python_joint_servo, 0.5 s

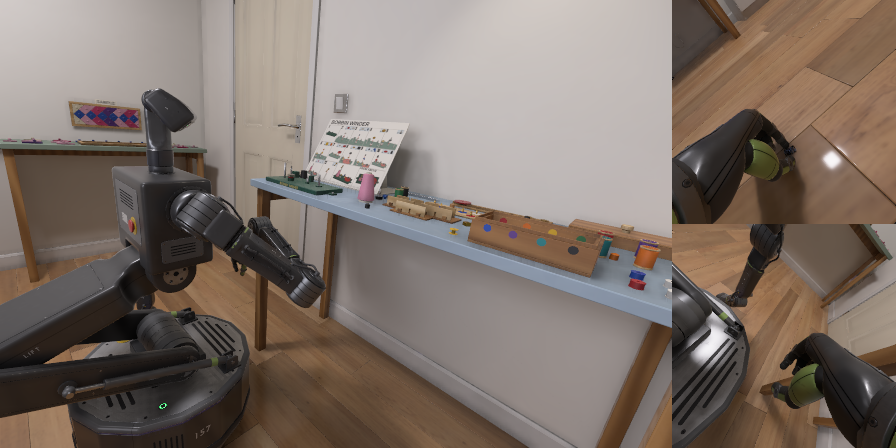R joints 45 33 -67 133 61 -74 -3, 260 2 488, 0 0 -100, 0 100 0, 12, tips 15 28 124, 15 67 125, 6 44 74, -10 40 66, -21 39 59. L joints 1 32 -92 39 -122 41 24, -47 420 15, 4 14 -99, 97 -26 1, 5, tips 15 -33 124, 15 -61 125, 7 -43 74, -10 -41 66, -22 -39 60. Torso joints 21. Base. Camera -280 -934 1005, 72 64 -28, 68 -72 9
right.servo_j([0.792, 0.584, -1.168, 2.326, 1.071, -1.283, -0.060])
right.gripper.move(0.012)
right.move_thumb(0.015, 0.028, 0.124)
right.move_index(0.015, 0.067, 0.125)
right.move_middle(0.006, 0.044, 0.074)
right.move_ring(-0.010, 0.040, 0.066)
right.move_little(-0.021, 0.039, 0.059)
left.servo_j([0.016, 0.556, -1.612, 0.683, -2.126, 0.708, 0.420])
left.gripper.move(0.005)
left.move_thumb(0.015, -0.033, 0.124)
left.move_index(0.015, -0.061, 0.125)
left.move_middle(0.007, -0.043, 0.074)
left.move_ring(-0.010, -0.041, 0.066)
left.move_little(-0.022, -0.039, 0.060)
torso.move(0.021)
base.move(0.000, 0.000, 0.000)

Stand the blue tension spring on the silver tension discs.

left.servo_j([0.016, 0.557, -1.613, 0.686, -2.127, 0.708, 0.422])
left.gripper.move(0.000)
left.move_thumb(0.015, -0.038, 0.123)
left.move_index(0.017, -0.053, 0.123)
left.move_middle(0.006, -0.043, 0.073)
left.move_ring(-0.010, -0.041, 0.064)
left.move_little(-0.021, -0.039, 0.058)
